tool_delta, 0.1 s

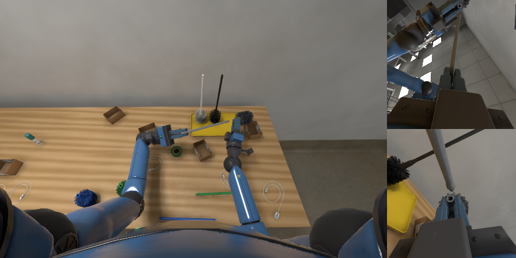R 213 615 474, 21 -7 98, 19 -97 -11, 15. L -40 583 389, 93 -37 -5, -21 -64 74, 9. Base. Head 0 55. Camera 1641, 0 82 57, 100 0 0

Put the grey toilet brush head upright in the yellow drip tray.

R500500500500500500485 L506500508500501500491 B500500500 E499500
